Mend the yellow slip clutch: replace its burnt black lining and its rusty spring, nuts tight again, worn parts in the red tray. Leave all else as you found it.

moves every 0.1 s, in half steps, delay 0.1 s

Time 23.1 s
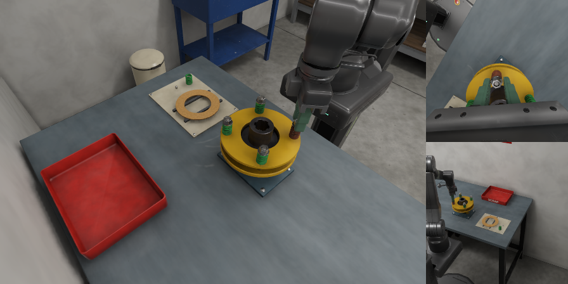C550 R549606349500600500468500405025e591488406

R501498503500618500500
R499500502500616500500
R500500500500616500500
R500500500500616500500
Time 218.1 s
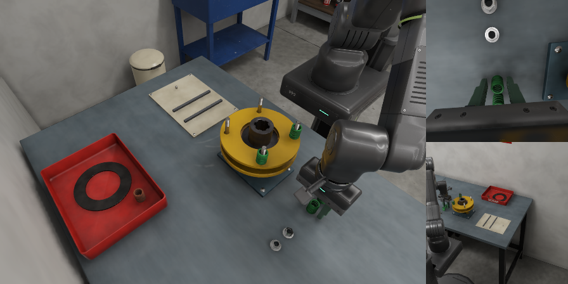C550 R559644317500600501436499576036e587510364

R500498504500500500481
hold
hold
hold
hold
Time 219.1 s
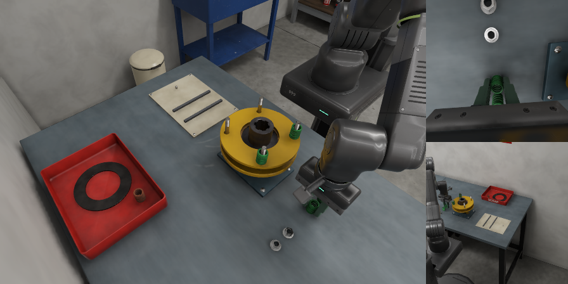C550 R559644317500600500436500577023e587510364

R501476503
R501448503
R494418508
R482398516
R465392528
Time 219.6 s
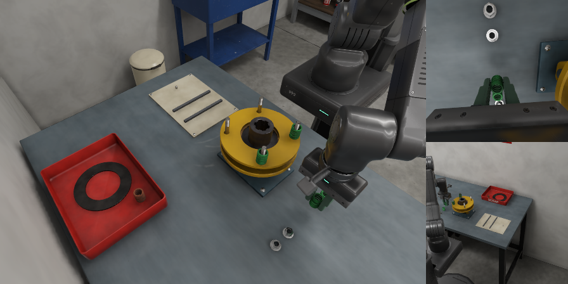C550 R558631318500600500436500576023e588502375

R450396536
R437406545
R426418554
R418432561
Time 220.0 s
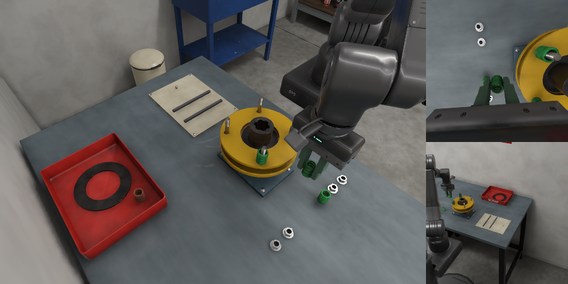C550 R549612325501600500436501576023e587496387

R412442565
R407454567
R406466568
R406480568501500503500
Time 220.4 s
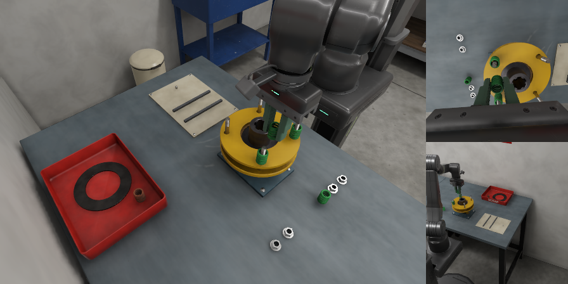C550 R530599339501600500436501576023e582492398

R412494565
R436512547
R463524527
R486518511
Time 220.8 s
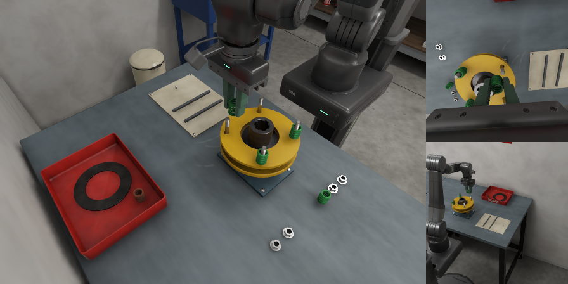C550 R512598352500600500436500577023e576493401

R498506504
hold
hold
hold
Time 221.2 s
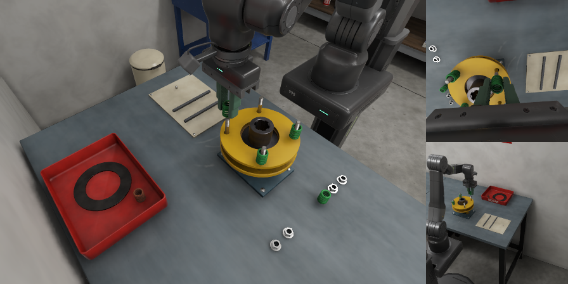C550 R510600353500600500436500576023e574493400

hold
hold
R502500501
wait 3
R502510501
R502526501
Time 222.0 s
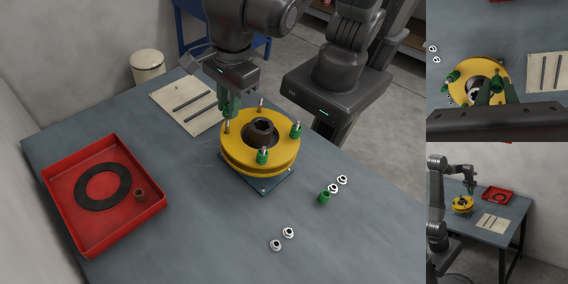C550 R510600353500600500436500576023e574493400

R502544501
R501554503
R501548503
R502534501
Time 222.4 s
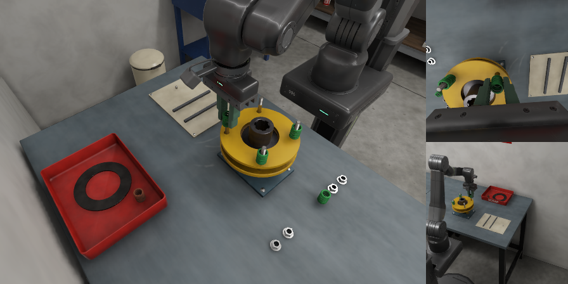C550 R510609353500600500436500576023e571496396

R502520501
R501510503500500500513
R501502503
hold
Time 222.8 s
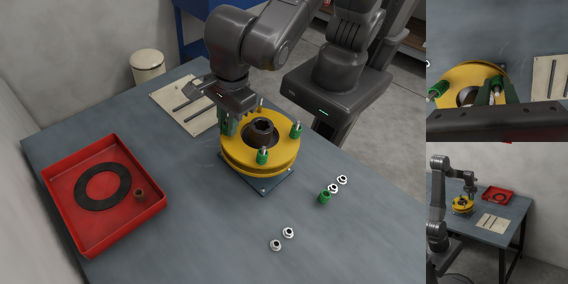C550 R510615353500600500436500576023e569497394

hold
hold
hold
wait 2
R502476501
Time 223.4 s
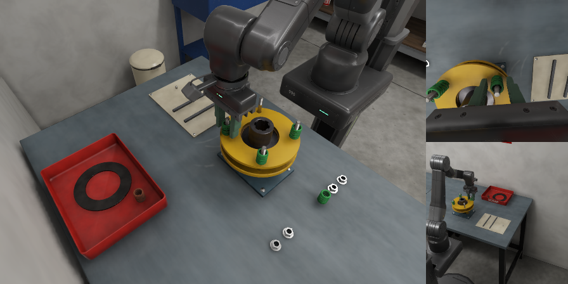C550 R510615353500600500436500576036e569497394

R502452501
R504440502
R506442501
R526456488
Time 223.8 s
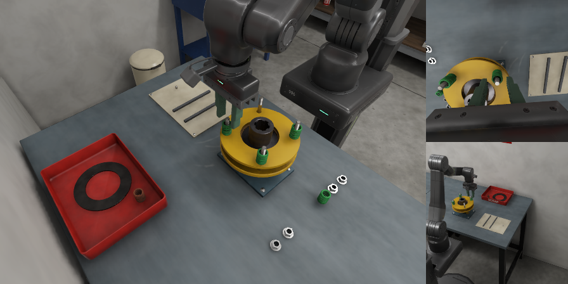C550 R510605353500600500436500576036e572495397

R551476476
R580496462
R599512454
R608522449
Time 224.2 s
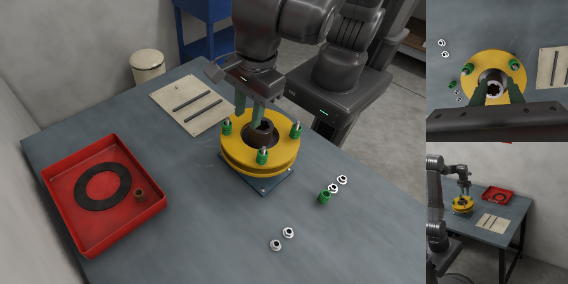C550 R523601346500600500436499577036e579492399

R608530449
R605538450
R601546450
R597556453
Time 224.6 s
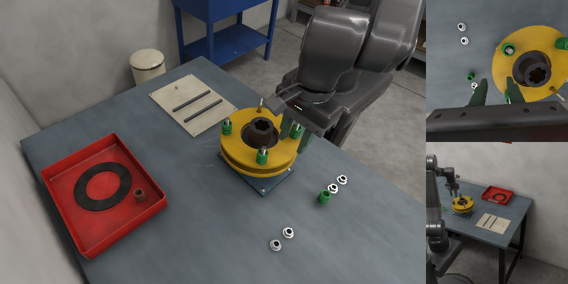C550 R548610333499600501436499577036e588493393

R591566457
R577578463
R560584471
R536572484
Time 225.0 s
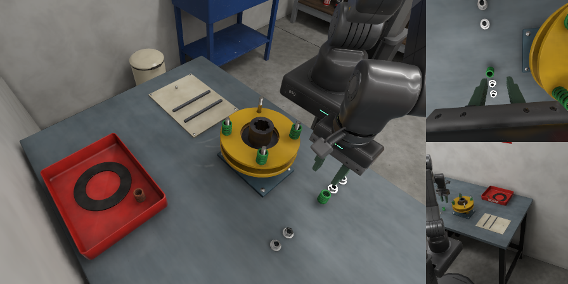C550 R565626325499600501436499576036e593499380

R516552494
R504528502
hold
hold
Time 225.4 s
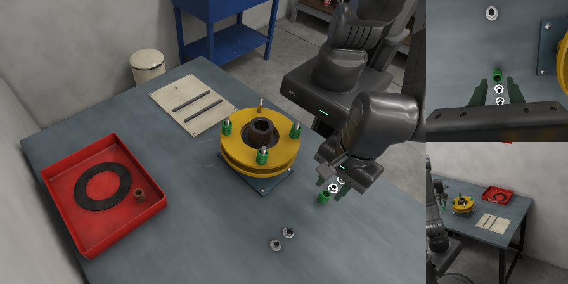C550 R567634324500600500436499576036e593502374

hold
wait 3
R498498504
hold
R499498502
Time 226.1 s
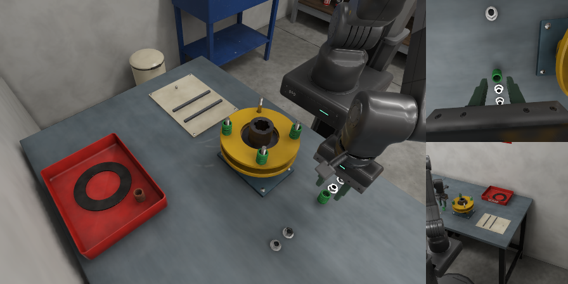C550 R567634324500600500436500577036e593502374

hold
R501502503
R501522503
R501544503
R499548502
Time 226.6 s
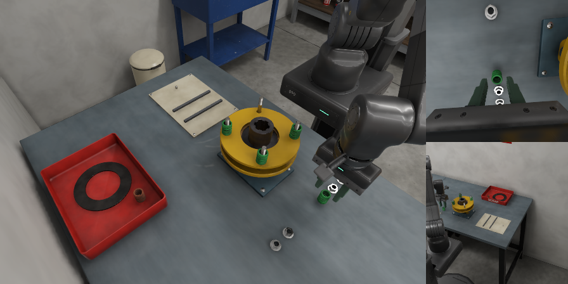C550 R567637324500600500436500576036e592503373

R499536502
R501518503
R501504503
hold
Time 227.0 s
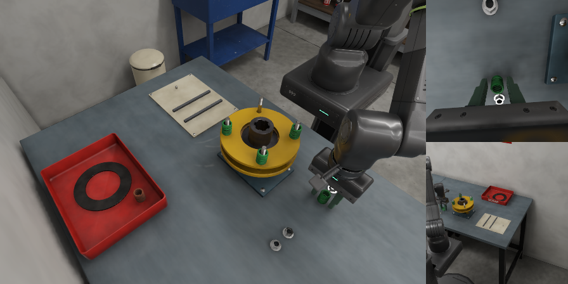C550 R567644324500600500436500576036e591507367

R499498502500500500481
hold
hold
hold
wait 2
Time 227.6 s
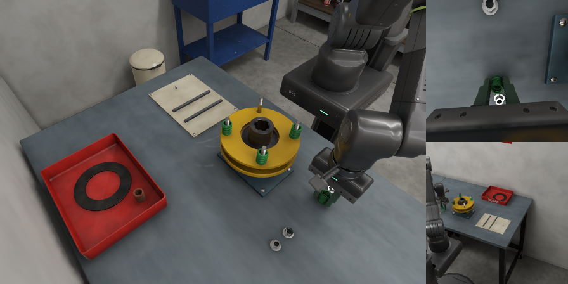C550 R567644324500600500436500576023e591507367

hold
R501498503500500500493
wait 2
R498476504
R498450504
R496418509
R491396515
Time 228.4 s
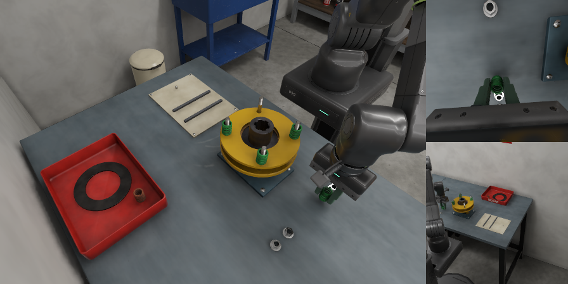C550 R567639324500600501436499576023e592504371

R482386525
R472388536
R460398552500500500500
R450410565
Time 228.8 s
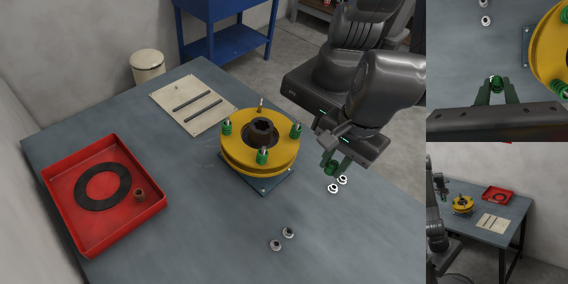C550 R562613330500600500435500576023e593492394

R441430578
R432448587
R427468594
R424482595
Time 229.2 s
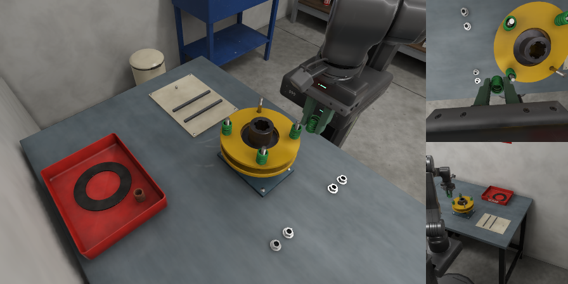C550 R551600344500600500435500576023e593488408

R427498594
R432508587
R448512568
R463512546
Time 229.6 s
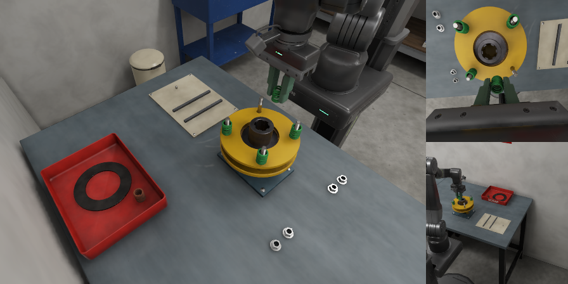C550 R536598364500600500435501576023e591486416

R480510524
hold
hold
hold
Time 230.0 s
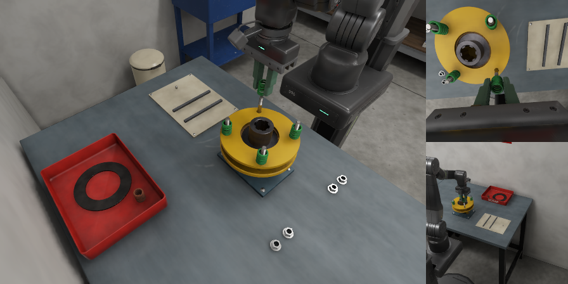C550 R531600371500600500435500576023e590486416

hold
hold
hold
R503500499
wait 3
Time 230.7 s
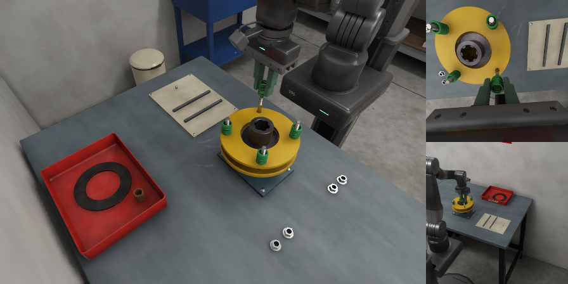C550 R531600370500600500435500576023e590486416

R499512502
R499528502
R500544500
R502554501
R502550501
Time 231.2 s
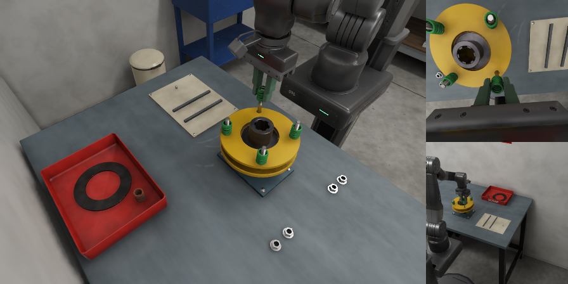C550 R531606370500600500435500576023e587487413

R500536500
R501520503
R501508503500500500513
hold
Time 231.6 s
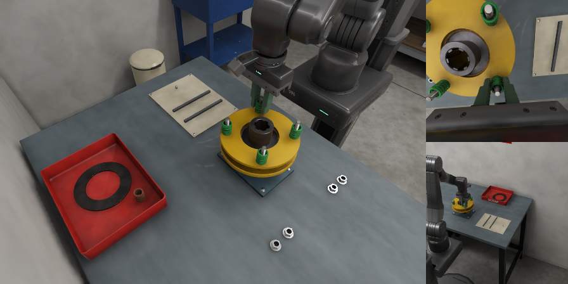C550 R531614370500600500435500576023e583489408

R500500500
hold
hold
hold
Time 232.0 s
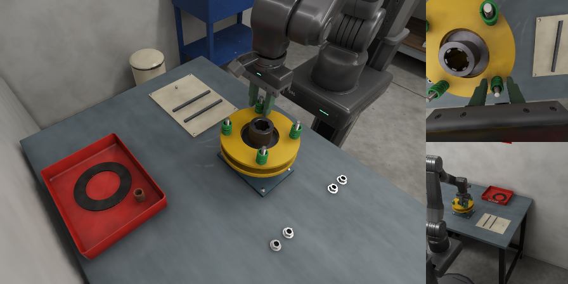C550 R531615370500600500435500576036e583489408

R502476501
R502454501
R503444499
R502448492500500500495
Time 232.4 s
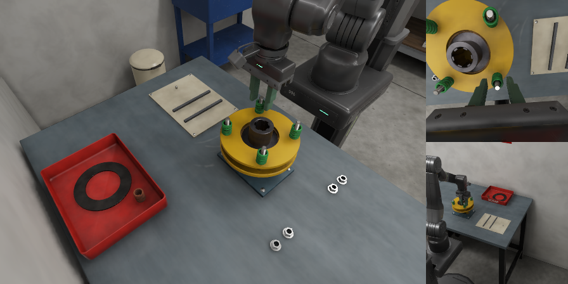C550 R531607370500600500436500576036e587487412

R503456461
R505466429
R507478401500498500500
R508486384
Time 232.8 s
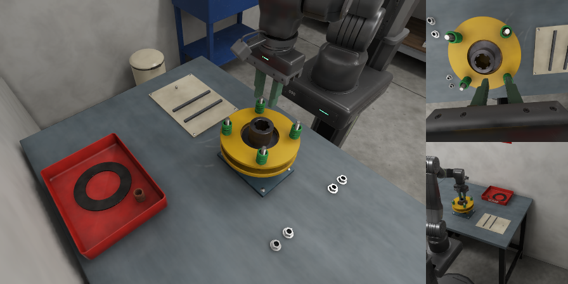C550 R532599356500600500435500576031e587488409

R509498378
R509508378
R510518381
R509528383498498499500
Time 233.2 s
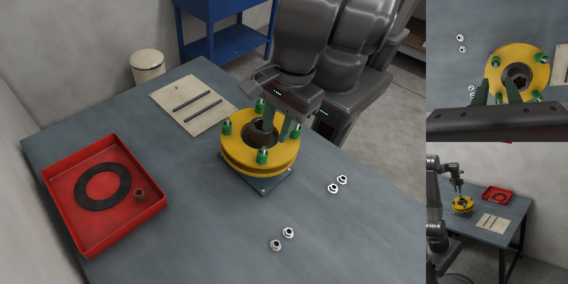C550 R533600333500600501435499576031e584492397

R508544389
R507558395
R507574406
R506588421
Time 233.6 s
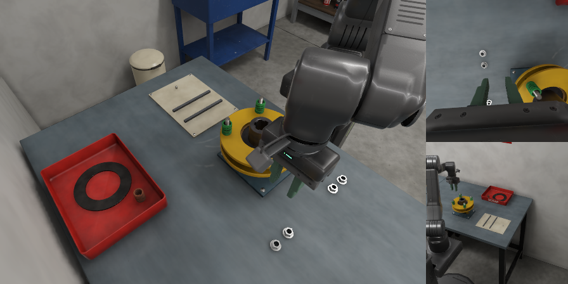C550 R535613306500600501434499575031e579506372

R504600444498498499500
R501602465
R500582482
R500556496499500502500
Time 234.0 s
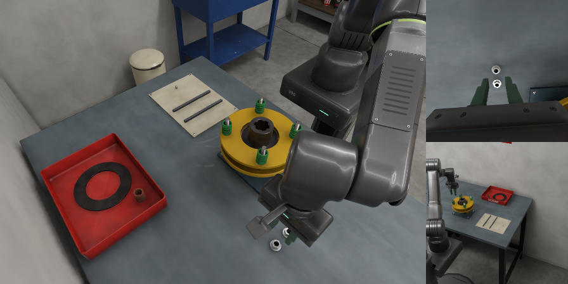C550 R535633297500600501433500575031e575518359

R501528503
hold
hold
hold
hold
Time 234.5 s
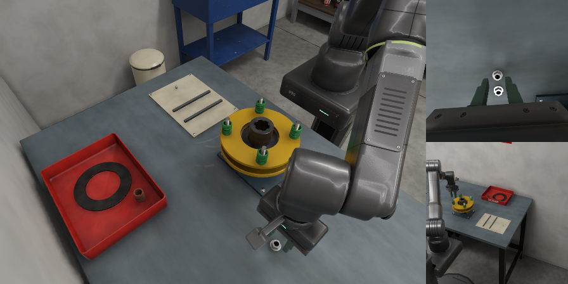C550 R535637297500600500433499575031e575520357

hold
R498496504
hold
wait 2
R501518503
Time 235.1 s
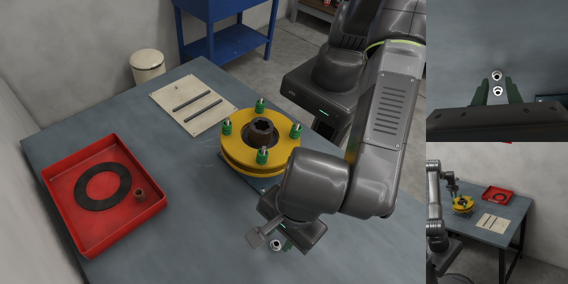C550 R535637297500600500433499575031e575520357

R500536504
R500538504
R501526503
R501514503
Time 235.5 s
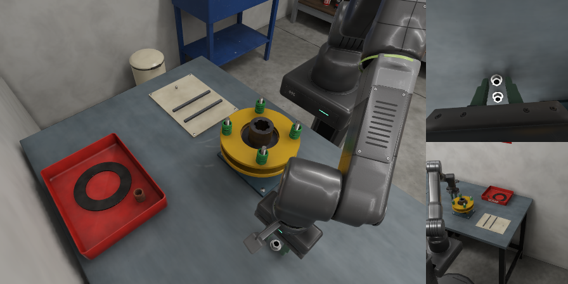C550 R535643297500600501433499575031e574523355

R501504503
hold
R501498503498500499477
hold
R499498502500500500500
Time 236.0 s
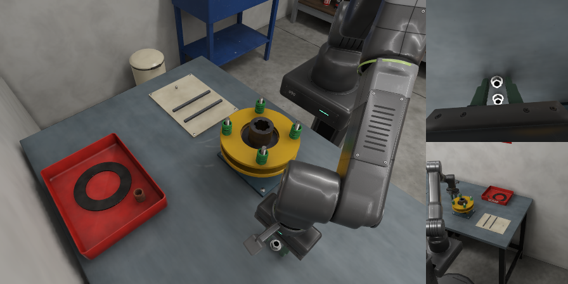C550 R535645297500600500433500575031e574524354

hold
hold
R501498503
hold
hold
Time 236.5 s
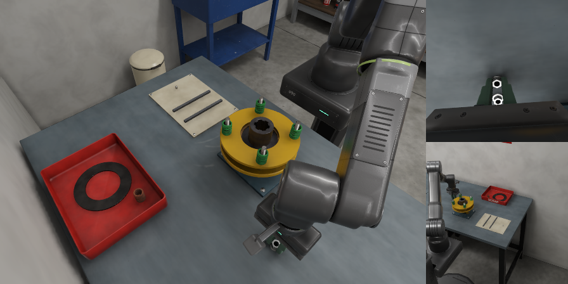C550 R535645297500600500433500575016e574524354

R501476503500484500500
R500454504500464500500
R498438508500436500500
R496434514500414500500
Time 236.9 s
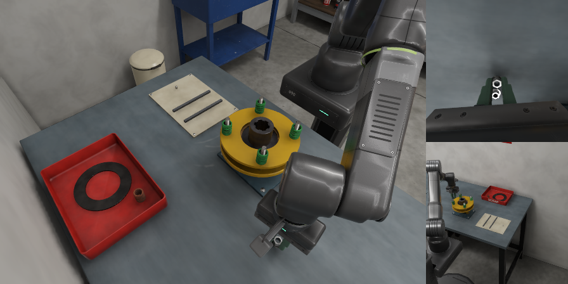C550 R535639297500600500421500561016e575521356

R495432524500404500500
R494434532500400500500
R494436537500400500500
R492440540500402500500
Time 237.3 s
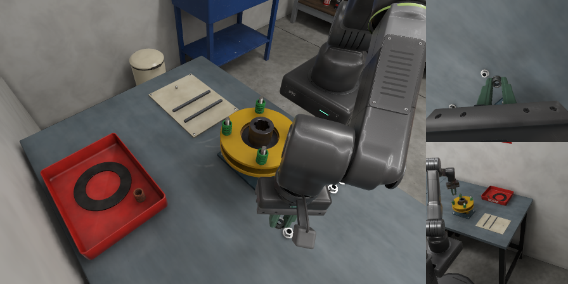C550 R534625302500600500400500493016e576513364

R490442544500402500500
R489444548500400500500
R490448550500400500500
R489450552500400500500
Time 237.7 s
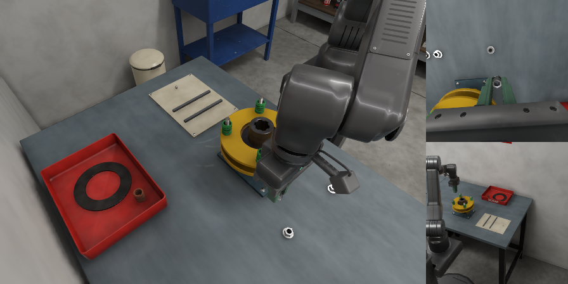C550 R532611313500600499438499422016e578503377

R489452552502400501500
R490454555502400501500
R487462560500402500500
R487470560500404500500
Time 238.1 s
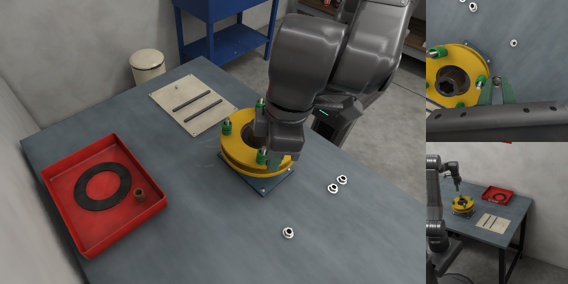C550 R529602325500600500507500400016e580497388

R490490549500420500500
R494510531500440500500
R498512514500466500500
hold
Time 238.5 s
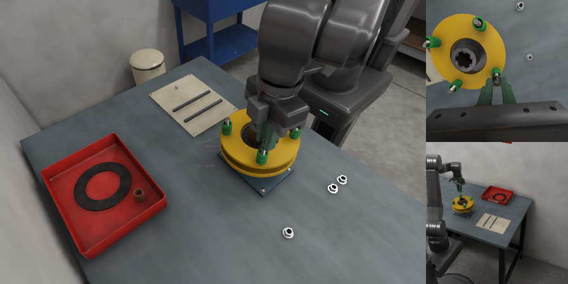C550 R528602332500600500551500414016e580495391

R501498503
hold
R501500503500500500500
R501504503
R501510503
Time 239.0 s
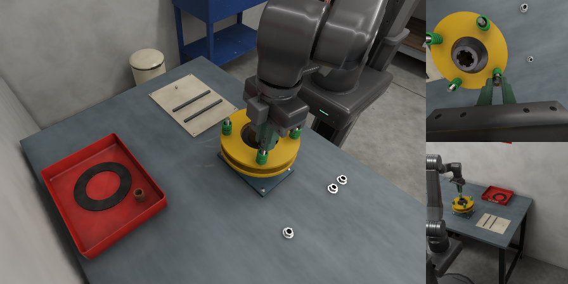C550 R528603332500600500551500414016e580495391

R502512501
R502512501
R501510503
R501508503
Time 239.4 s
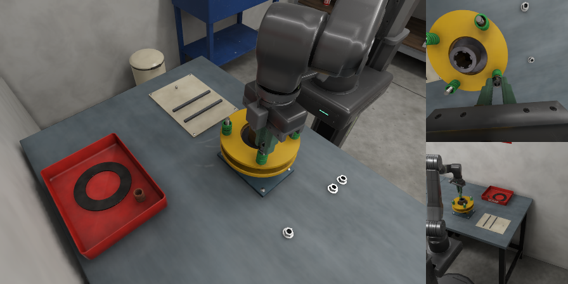C550 R528605332500600500551500414016e579496390

hold
hold
R501500503500548500500
R501500503500596500500
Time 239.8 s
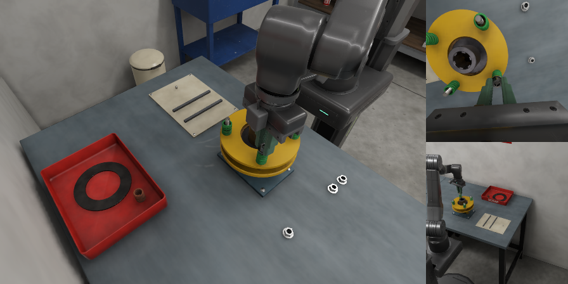C550 R528606332500600500548500412016e579496390

R501500503500616500500
R501500503500616500500
R501500503500616500500
R501500503500618500500
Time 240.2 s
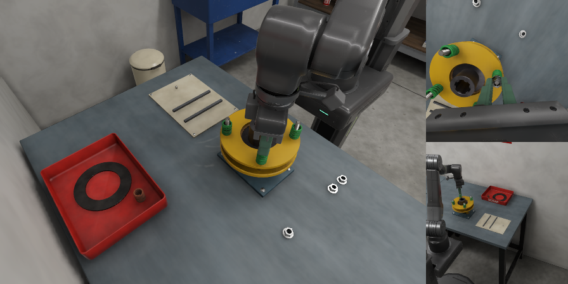C550 R528606332500600500465500406016e579496390

R501500503500618500500
R501500503500616500500
R501500503500616500500
R501500503500618500500
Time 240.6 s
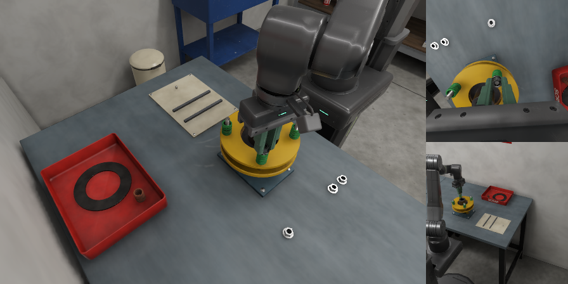C550 R528606332500600500403500477016e579496390

R501500503500618500500
R501500503500616500500
R501500503500616500500
R501500503500616500500
